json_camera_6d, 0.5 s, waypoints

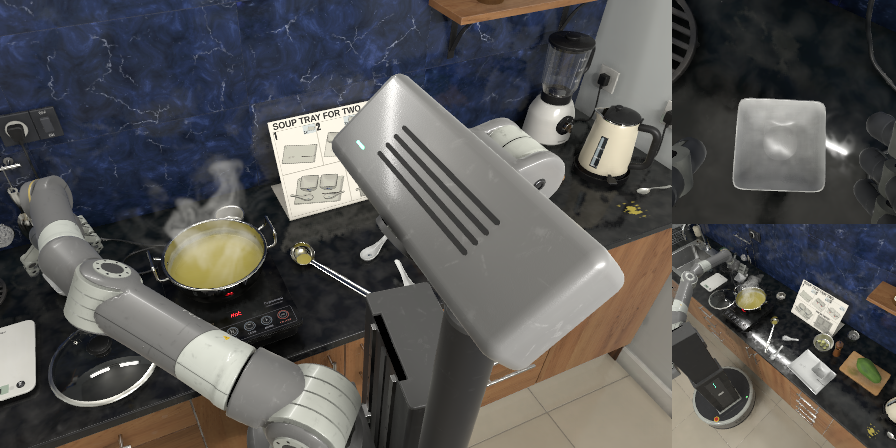R -697 78 1374, -30 47 83, 70 -48 53, 123, tips 0 -75 176, 30 72 179, 0 72 179, -30 72 178. Base. Camera 1086, -1 -75 -66
{"arm": {"position": [-0.697, 0.078, 1.374], "rotation": [-0.652, -0.736, 0.183, 0.695, -0.483, 0.533], "gripper": 0.123, "thumb": [0.000, -0.075, 0.176], "index": [0.030, 0.072, 0.179], "middle": [0.000, 0.072, 0.179], "ring": [-0.030, 0.072, 0.178]}, "base": [0.000, 0.000, 0.000]}

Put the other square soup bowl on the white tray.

{"arm": {"position": [-0.705, 0.095, 1.399], "rotation": [-0.643, -0.747, 0.169, 0.696, -0.477, 0.537], "gripper": 0.124, "thumb": [0.000, -0.075, 0.176], "index": [0.030, 0.073, 0.178], "middle": [0.000, 0.072, 0.178], "ring": [-0.030, 0.073, 0.178]}, "base": [0.000, 0.000, 0.000]}
